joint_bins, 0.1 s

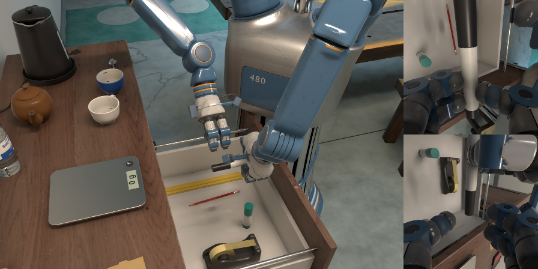R joints 38 68 29 130 -1 -35 -81, 422 -48 306, 50 50 -71, 50 50 71, 34, tips 0 -29 116, 15 27 117, -15 27 117. L joints -5 71 -11 90 22 45 29, 402 39 265, -40 -41 -82, -58 -58 57, 9, tips 0 16 106, 15 -16 109, -15 -16 109. Torso joints 297. Camera 1005 245 919, -65 -37 -67, -49 87 -1

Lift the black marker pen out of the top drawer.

127 130 128 126 128 128 128 73 128 129 128 128 127 128 128 127 128 128 128 128 128 128 128 128 0 128 128 128 128 128 128 128 128 128 128
